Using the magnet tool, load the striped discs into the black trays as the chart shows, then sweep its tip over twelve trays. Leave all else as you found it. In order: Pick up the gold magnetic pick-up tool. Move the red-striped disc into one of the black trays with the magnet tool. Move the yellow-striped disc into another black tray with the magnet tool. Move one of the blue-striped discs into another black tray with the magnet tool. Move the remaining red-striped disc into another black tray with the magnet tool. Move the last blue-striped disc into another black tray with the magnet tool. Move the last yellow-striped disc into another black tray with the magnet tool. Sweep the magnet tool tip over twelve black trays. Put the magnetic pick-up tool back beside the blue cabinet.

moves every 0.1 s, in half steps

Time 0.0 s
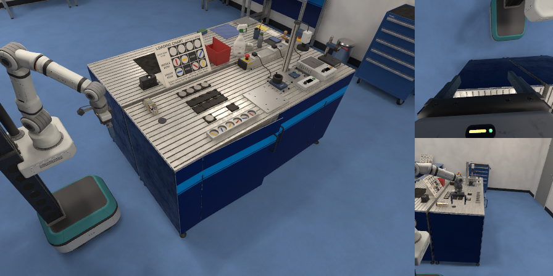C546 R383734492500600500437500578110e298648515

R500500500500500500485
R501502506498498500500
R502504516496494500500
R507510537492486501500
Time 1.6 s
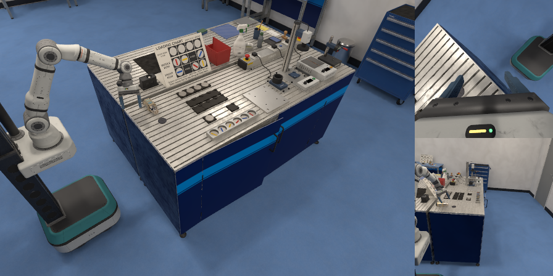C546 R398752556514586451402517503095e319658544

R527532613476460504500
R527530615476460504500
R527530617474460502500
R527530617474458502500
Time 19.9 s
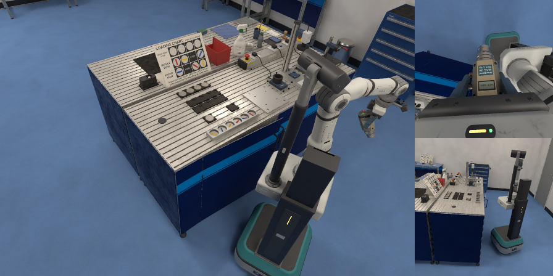C546 R708716499492600504451500413064e628648460

B518513503
B516513501
B513513499
B510513498
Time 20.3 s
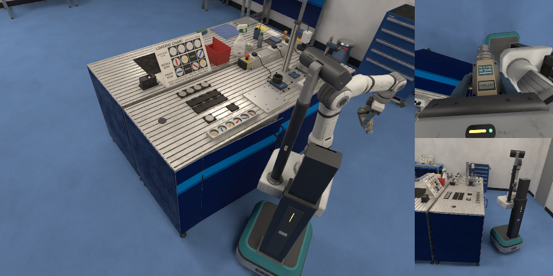C546 R710716505492600504453500412064e630648464

B507513498
B505513499
B504513504
B502513513
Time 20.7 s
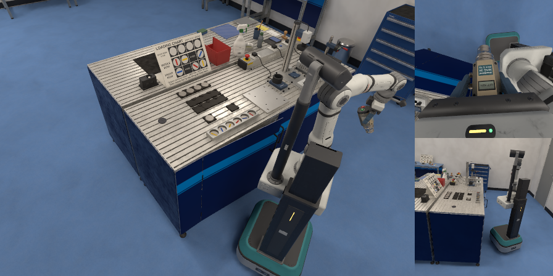C546 R710716506492600504453500412064e631648465

B501513526
B501513542
R498494500 B500513556
R498494502 B499512567
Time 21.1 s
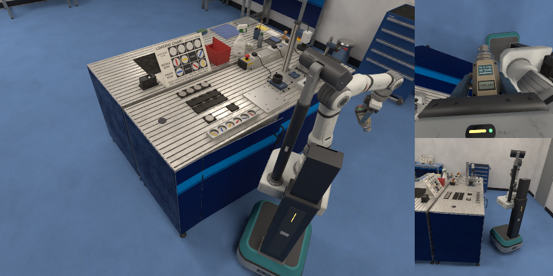C546 R707716509492600504458500409064e630648463

B499512579
R498494500500498500500 B498512589
B498512599
B497511608
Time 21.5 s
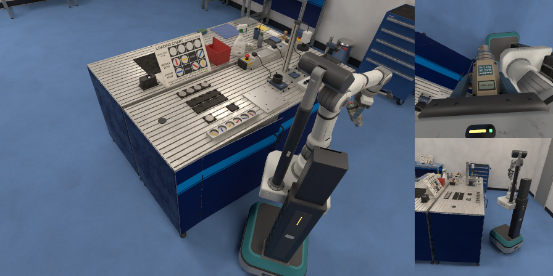C546 R698716517492600502473500404064e629648459

R500492496 B497511616
B498512620
B495509622
B495510626
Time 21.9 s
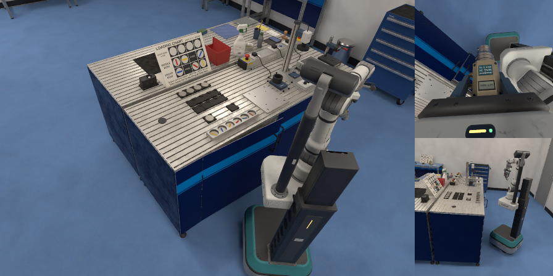C546 R683716526491600500497500400064e630648454

B497513623
B495510621
B492505615
B496511608
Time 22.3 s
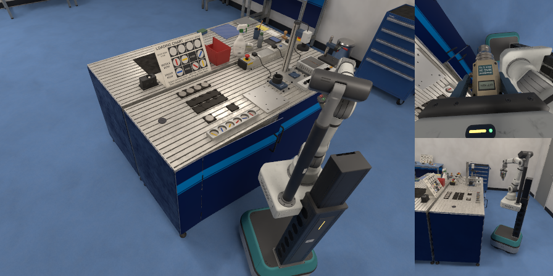C546 R665716531491600498524500403064e632648449

B497512596
B494505581
B494506582
B495510572
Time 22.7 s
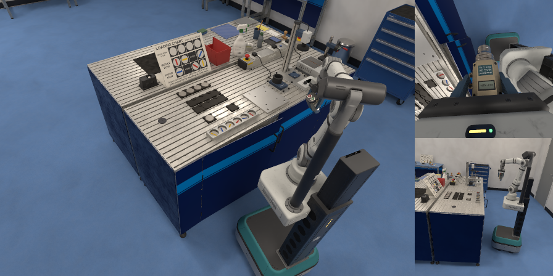C546 R648716533491600497544501410064e632648445

R482496504 B492507567
B492507564
B494510552
R488494501 B495509545
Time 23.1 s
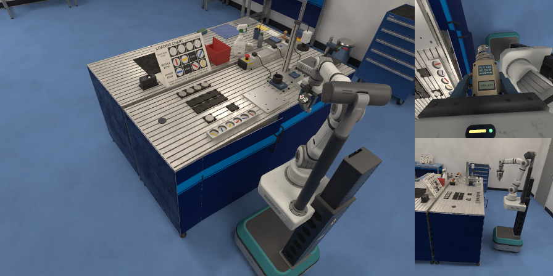C546 R637716532492600495555500416064e634648443

R500494500 B496508534
hold
R498494500
R498494502
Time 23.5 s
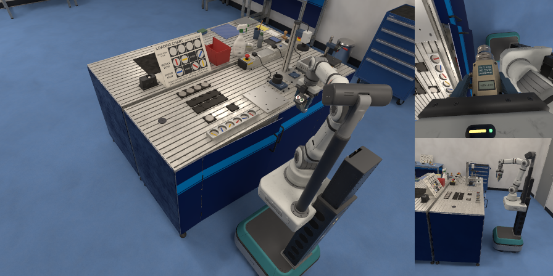C546 R633716532493600495559500419064e635648442

R508494499500502500500
hold
hold
R498494502
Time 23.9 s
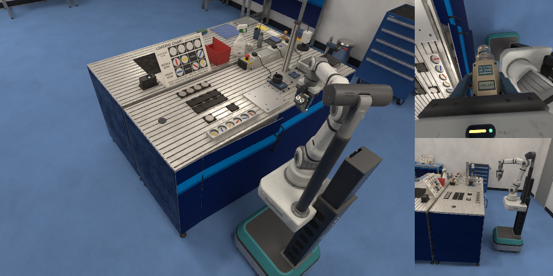C546 R634716531493600495558500419064e635648442

hold
hold
B500500500
B503500500
